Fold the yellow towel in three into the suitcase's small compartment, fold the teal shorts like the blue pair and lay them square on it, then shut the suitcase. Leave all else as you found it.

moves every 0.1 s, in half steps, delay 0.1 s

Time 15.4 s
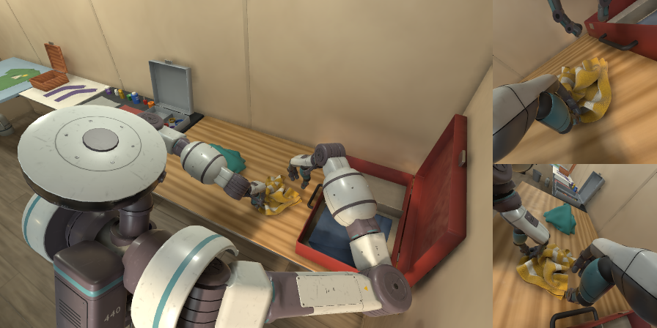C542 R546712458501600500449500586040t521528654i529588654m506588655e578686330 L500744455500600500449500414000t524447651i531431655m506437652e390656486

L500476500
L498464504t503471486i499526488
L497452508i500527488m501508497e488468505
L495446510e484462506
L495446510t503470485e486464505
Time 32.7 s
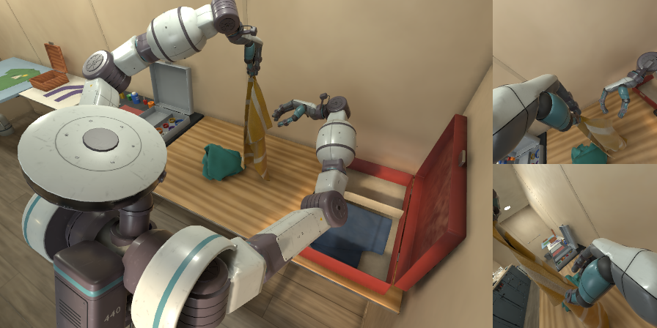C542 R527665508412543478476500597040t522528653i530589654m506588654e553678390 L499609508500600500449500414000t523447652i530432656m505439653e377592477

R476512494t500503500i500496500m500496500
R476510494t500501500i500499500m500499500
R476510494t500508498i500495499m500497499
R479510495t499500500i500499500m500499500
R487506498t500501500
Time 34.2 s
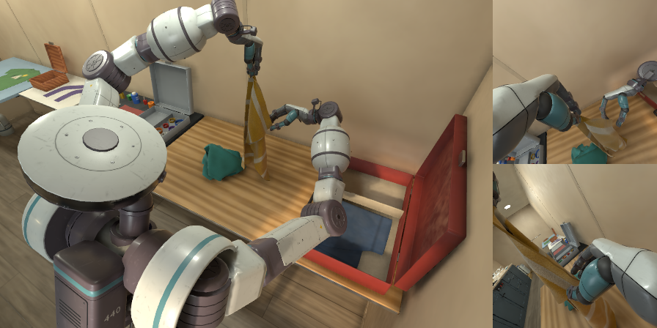C542 R520669506412542478476500597030t521533653i530583655m506583655e553684387 L499609508500600500449500414000t523447652i530432656m505439653e377592477

R494498500t500503500i500498500m500499500
R492496500t500508499i500494499m500497499
Rt500504500i500496500m500496500
Rt500504499i500497499m500498499
R499500499t501513496i500491497m500495498
Rt500501500i500497500m500498500
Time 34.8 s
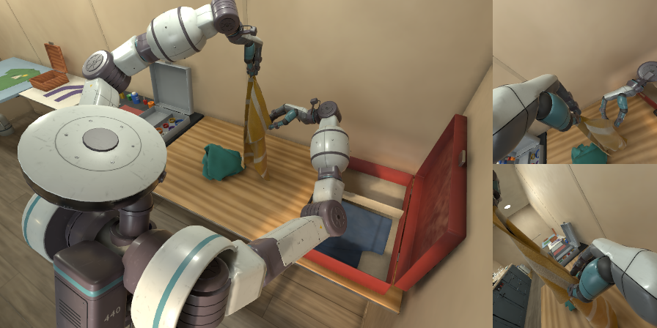C542 R518668505412543478476500597018t522539653i530578654m506579654e553684387 L499609508500600500449500414000t523447652i530432656m505439653e377592477

Rt499499501i500499501m500497501
Rt499496502m500498501
Rt500505499i500497499
Rt500500501i500499500
Rt500503499i500498499m500499499
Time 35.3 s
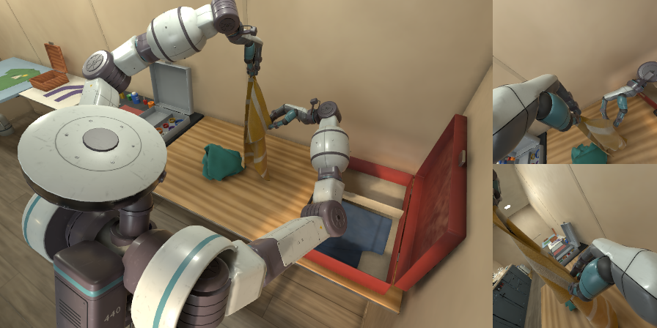C542 R518668505412542478476500597010t521544652i529573654m506575654e553684387 L499609508500600500449500414000t523447652i530432656m505439653e377592477

Rt501509497i500494498m500496498
Rt500501501i500499501m500498501
Rt500501500i500501501m500501501
Rt501514495i500492497m500496498
Rt503528488i500482492m501490495
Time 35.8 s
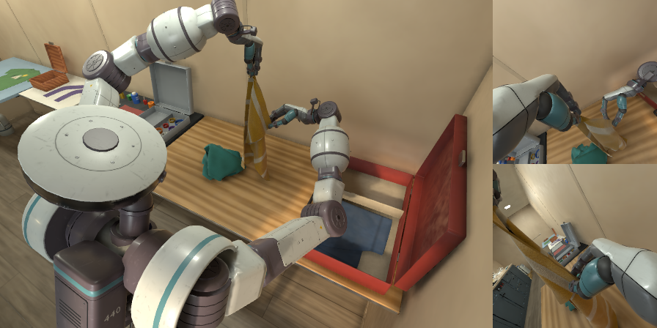C542 R518668505412542478476500597005t522547652i529571654m506573654e553684387 L499609508500600500449500414000t523447652i530432656m505439653e377592477

Rt504530486i500480491m501489495
Rm500493498
hold
Rt504527487i497480491
Ri497479491m501494498
Rt504528487
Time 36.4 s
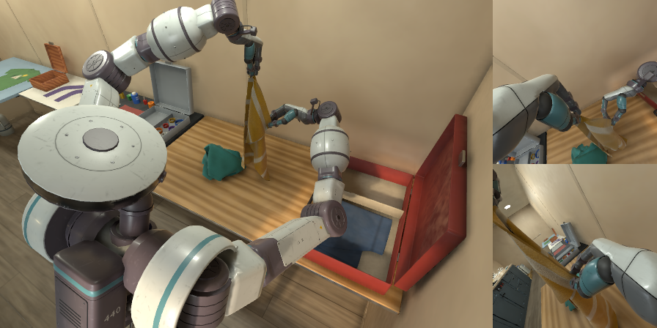C542 R518668505412542478476500597000t522553650i532570654m506566652e553684387 L499609508500600500449500414000t523447652i530432656m505439653e377592477

Ri498478491
Rm500494497
Rt504529486
R501498499i497477490m500493497
R509490489499504493500 L497498497
R515482478498510486500 L496498496
R519476473497512484500t501529486i489481492m500494497 L493496493
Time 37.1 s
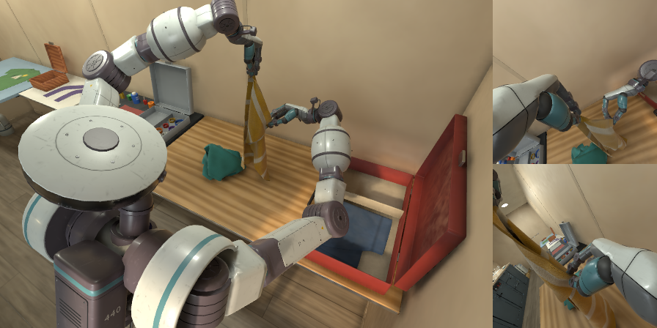C542 R520666503414547481480502598000t524555651i541567653m506564652e556683383 L499609508500600500449500414000t523447652i530432656m505439653e377592477

R517476471498512486500 L494496490
R517474471499512484500i491480491m501494497 L493496493
R519474473497512484500i495477490m501493497 L493498495
R520470474497512484500t506528486e533470465 L493498495
R519468473497510484500i491479490m501492496 L495498494
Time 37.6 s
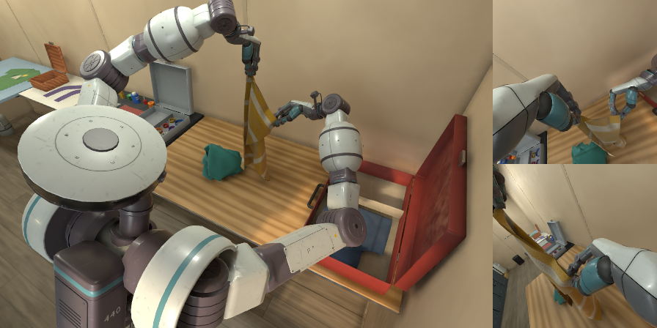C542 R526659496421560490493507600000t522556651i540565654m505565652e565678373 L497608506500600500449500414000t523447652i530432656m505439653e375592477

R517464471498510483500t504529485i489482491m501491496 L495498494
R517466471498512483500 L493498493
R520464471497512484500t506528486i494479490 L492498494
R519464473497510484500i499477489 L493496495
R519462473498510486500 L493496495
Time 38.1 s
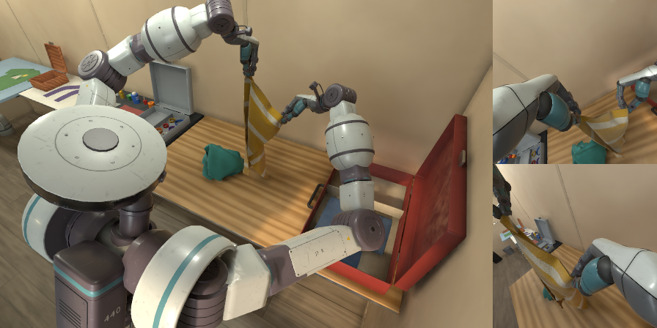C542 R532650488430571497505509599000t519556651i530568654m505566653e572669366 L495607504500600500449500414000t523447652i530432656m505439653e373592477

R517462471498512486500t508529486 L495498494
R517462471497512484500 L493498493
R516458473498512483500 L493498493
R514456474498512483500i495477489 L493496495
R511454474497510484500 L493498495
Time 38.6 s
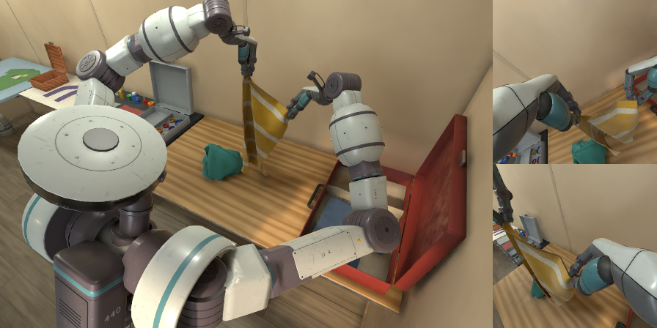C542 R537639481442581503518509598000t521556651i533568655m505566653e577660360 L494607502500600500449500414000t523447652i530432656m505439653e372592477

R511454477497510484500e512452487 L493498495
R508456476497512484500 L495498494
R507454478497512484500 L493496493
R505454479497510484500 L493496493
R502454482497510484500 L493496493
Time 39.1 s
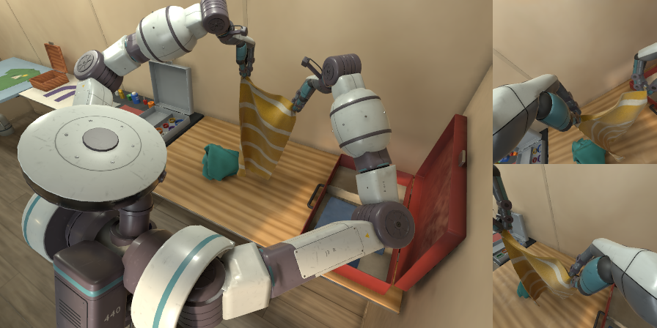C542 R539628475453588506529508595000t521556651i533568655m505566653e579648357 L492606501500600500449500414000t523447652i530432656m505439653e370591477

R500454482498512483500 L495498494
R497454484498512483500 L493498495
R497456484497512484500 L492498494
R495458486497512484500 L492498494
R494458487497512484500 L495498494
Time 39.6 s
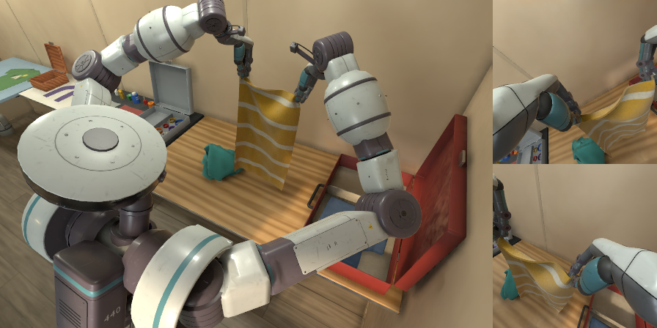C542 R540616471468594509541505591000t521556651i533568655m505565653e579637358 L490606499500600500449500414000t523447652i530432656m505439653e368591477

R492460488495510483500 L495496494
R492462488495510483500 L493496493
R491462490498512483500e493452507 L492498494
R489466491499512484500 L493498495e493492495
R492480494
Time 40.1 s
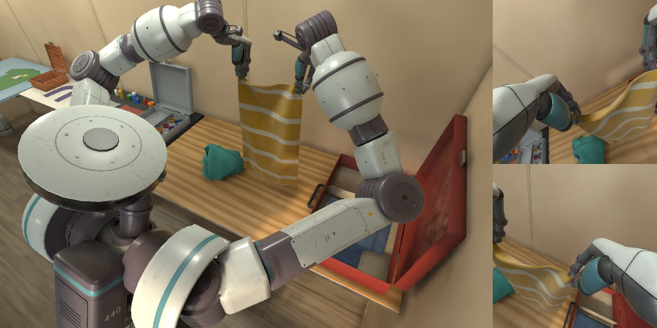C542 R538606468484598510551500586000t521556651i533568655m505565653e577625361 L489605497500600500449500414000t523447652i530432656m505439653e367591476

R497494497497502497500
R503500500 L503502500
R503500503500500500500
hold
hold
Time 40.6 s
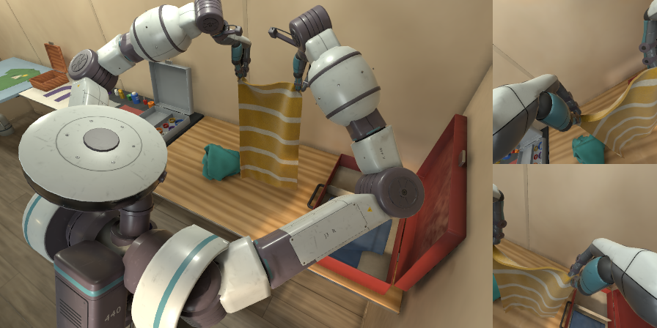C542 R538605468485599509552500586000t521556651i533568655m505565653e577624362 L489605497500600500449500414000t523447652i530432656m505439653e367590476

hold
L499500499
hold
hold
hold
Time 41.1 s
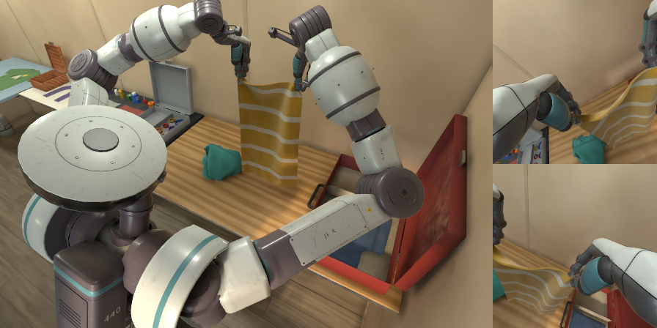C542 R538605468485599509552500586000t521556651i533568655m505565653e577624361 L489605497500600500449500414000t523447652i530432656m505439653e366590476

hold
hold
hold
hold
hold
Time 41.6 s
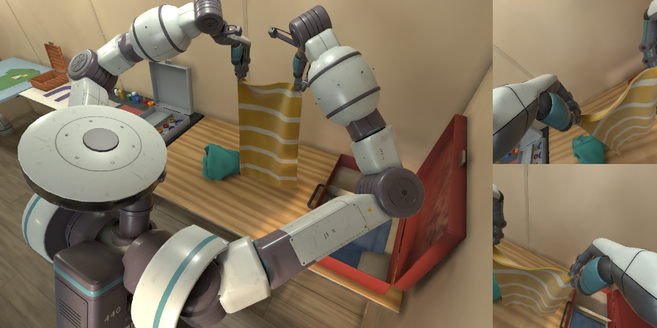C542 R538605468485599509552500586000t521556651i533568655m505565653e577624361 L489605497500600500449500414000t523447652i530432656m505439653e366590476

hold
hold
hold
hold
hold
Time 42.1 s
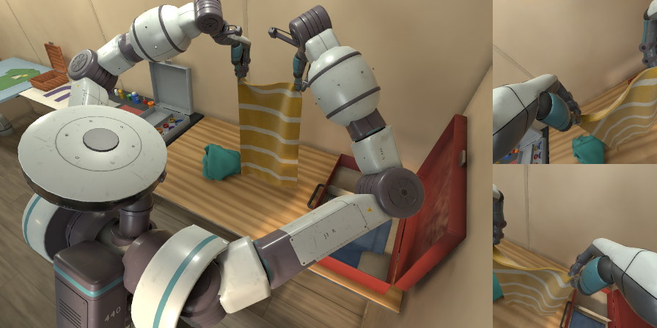C542 R538605468485599509552500586000t521556651i533568655m505565653e577624361 L489605497500600500449500414000t523447652i530432656m505439653e366590476

hold
hold
hold
hold
hold
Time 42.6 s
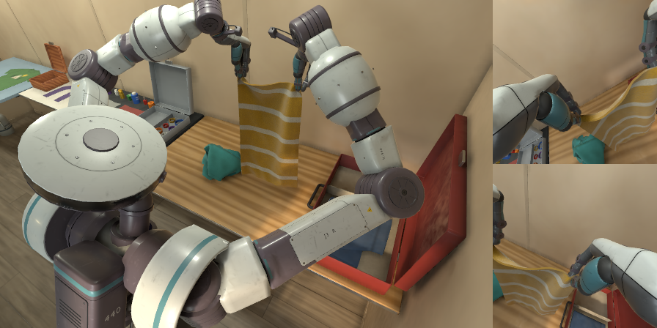C542 R538605468485599509552500586000t521556651i533568655m505565653e577624361 L489605497500600500449500414000t523447652i530432656m505439653e366590476

hold
hold
hold
hold
hold
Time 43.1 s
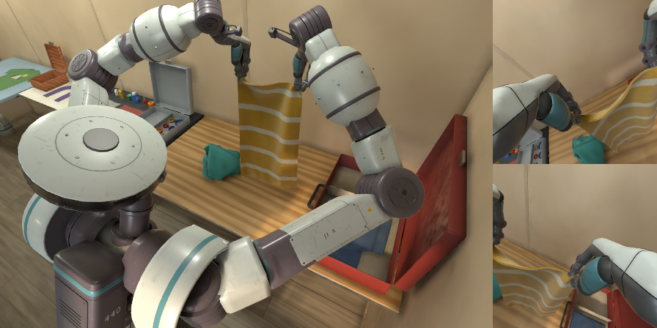C542 R538605468485599509552500586000t521556651i533568655m505565653e577624361 L489605497500600500449500414000t523447652i530432656m505439653e366590476

hold
hold
hold
hold
hold
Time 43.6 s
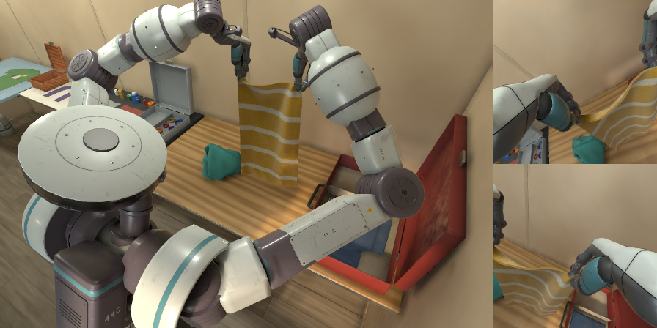C542 R538605468485599509552500586000t521556651i533568655m505565653e577624361 L489605497500600500449500414000t523447652i530432656m505439653e366590476

hold
hold
hold
Re502486490
Re506468473
Re505456463 Le501496499
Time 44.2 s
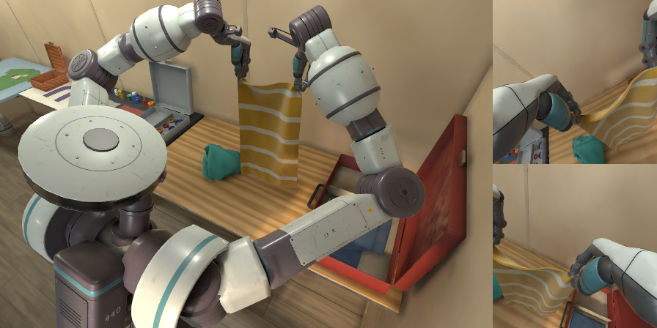C542 R538605468485599509552500586000t521556651i533568655m505565653e577621359 L489605497500600500449500414000t523447652i530432656m505439653e366590476

Re505454461 L499498499
Re502454463
R500498500e501454462
Re499456463
Re496454466
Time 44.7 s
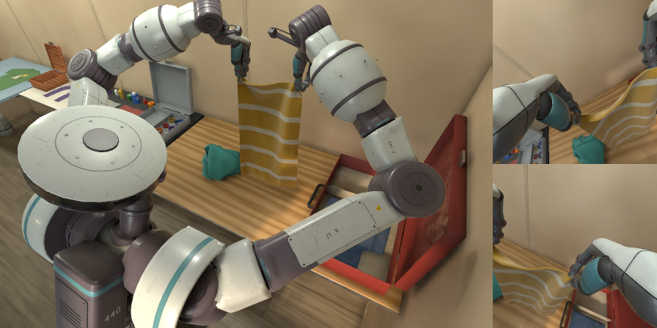C542 R538606468486599509552500586000t521556651i533568655m505565653e577608349 L488605497500600500449500414000t523447652i530432656m505439653e366590476

Re495454467
Re493456468
Re490454471
Re489454470
Re488454471
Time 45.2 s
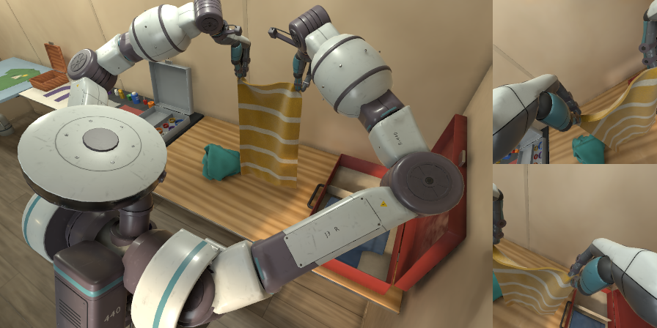C542 R538605468486599509552500586000t521556651i533568655m505565653e575595341 L488605497500600500449500414000t523447652i530432656m505439653e366590476

Re486456472
Re487464477
hold
hold
hold
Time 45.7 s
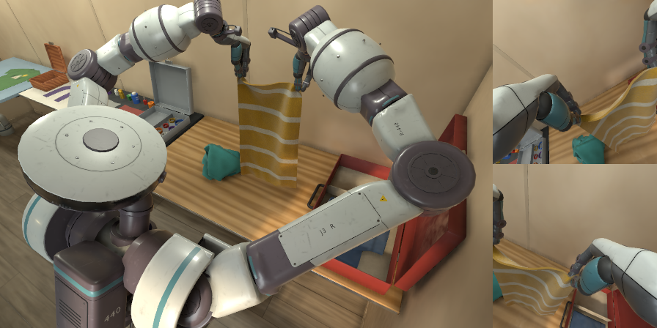C542 R538605468486599509552500586000t521556651i533568655m505565653e573588337 L488605497500600500449500414000t523447652i530432656m505439653e366590476

hold
hold
hold
hold
hold
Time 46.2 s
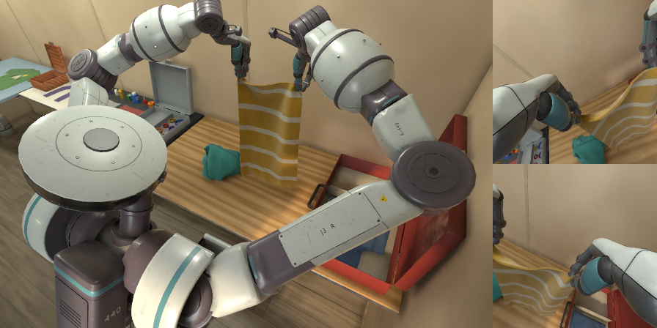C542 R538605468486599509552500586000t521556651i533568655m505565653e573588337 L488605497500600500449500414000t523447652i530432656m505439653e366590476

hold
hold
hold
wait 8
R495504491496502496500 L492504494
R488508484494504490500e497496505 L485508486
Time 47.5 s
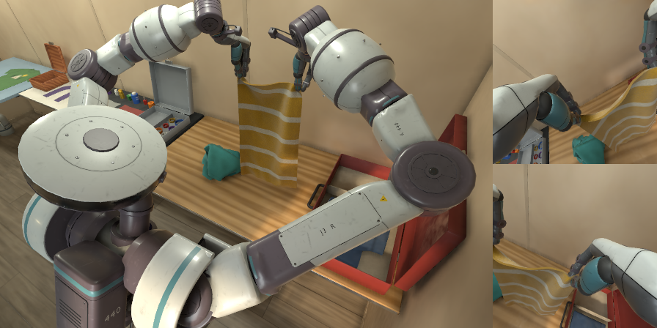C542 R538606467487599508552500585000t521556651i533568655m505565653e573588337 L488606497500600500449500414000t523447652i530432656m505439653e366590476

R484508482491504487500e497498511 L480510483
R484508482491504487500e496498514 L478508485
R484508482491504487500e496498514 L481510485
R486510481492506488500e496500514 L484510485
R484516479493506493500e504512510 L483516481
